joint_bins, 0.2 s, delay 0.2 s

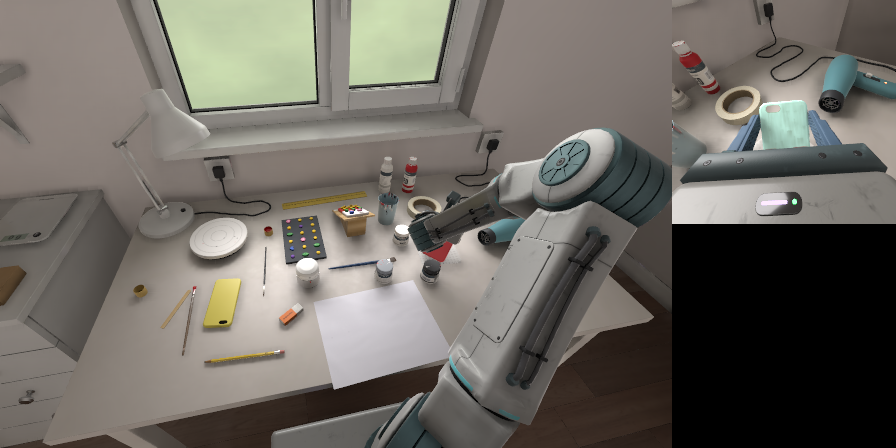R joints 57 40 41 124 -138 55 -40, 567 -309 845, 57 -66 -48, -75 -66 0, 69. Torso joints 403. Base. Head -11 42. Camera 5 134 1421, 72 -14 -67, -20 -98 0

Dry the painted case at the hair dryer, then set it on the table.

128 128 128 128 127 127 128 151 128 128 128 128 128 128
